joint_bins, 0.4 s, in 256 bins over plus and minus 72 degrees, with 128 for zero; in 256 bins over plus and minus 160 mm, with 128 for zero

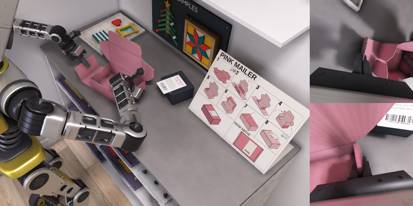R joints 57 40 -79 103 33 -66 62, 517 -136 27, 56 9 -83, 14 -99 -1, 9. L joints 57 56 -76 112 65 -56 67, 451 166 45, 31 -35 -88, 13 -91 40, 2. Torso joints 459. Base. Camera -92 -868 1090, 45 46 -77, 71 -70 -1

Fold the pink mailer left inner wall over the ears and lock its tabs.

128 128 128 128 128 128 128 1 135 126 132 133 132 118 133 0 128 128 128 128
